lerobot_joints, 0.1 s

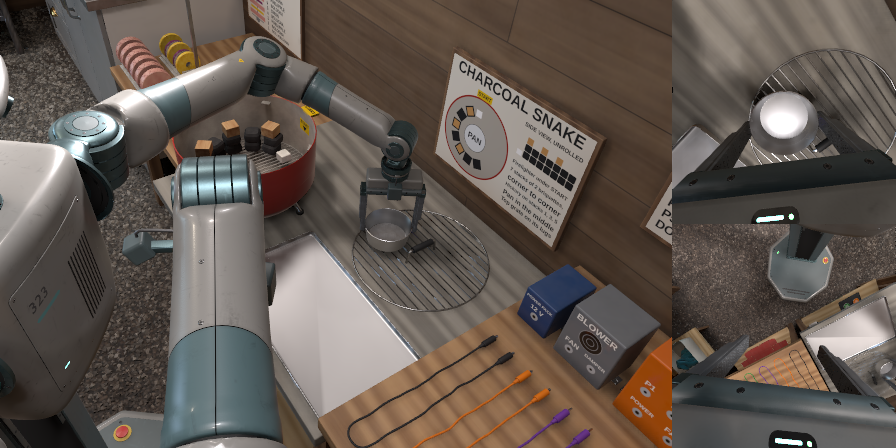R joints 114 28 -76 126 -58 97 -77, 383 -78 440, 0 0 -100, 0 100 0, 128. L joints 82 66 -105 80 90 -68 -71, 587 571 55, 0 0 -100, 100 6 0, 119. Torso joints 684. Base. Camera 511 -445 1034, -4 72 -70, 100 9 3
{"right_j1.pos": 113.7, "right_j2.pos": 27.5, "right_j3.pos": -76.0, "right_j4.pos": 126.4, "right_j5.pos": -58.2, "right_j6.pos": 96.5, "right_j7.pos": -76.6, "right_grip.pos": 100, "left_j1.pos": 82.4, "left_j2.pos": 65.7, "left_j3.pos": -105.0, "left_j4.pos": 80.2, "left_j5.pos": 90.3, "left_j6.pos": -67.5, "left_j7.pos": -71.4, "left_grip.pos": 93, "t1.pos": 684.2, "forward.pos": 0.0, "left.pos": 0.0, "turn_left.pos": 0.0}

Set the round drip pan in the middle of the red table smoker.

{"right_j1.pos": 113.7, "right_j2.pos": 27.5, "right_j3.pos": -76.0, "right_j4.pos": 126.5, "right_j5.pos": -58.2, "right_j6.pos": 96.5, "right_j7.pos": -76.6, "right_grip.pos": 100, "left_j1.pos": 87.0, "left_j2.pos": 68.9, "left_j3.pos": -103.2, "left_j4.pos": 84.5, "left_j5.pos": 90.2, "left_j6.pos": -73.7, "left_j7.pos": -70.6, "left_grip.pos": 88, "t1.pos": 684.3, "forward.pos": 0.2, "left.pos": 0.1, "turn_left.pos": 0.0}
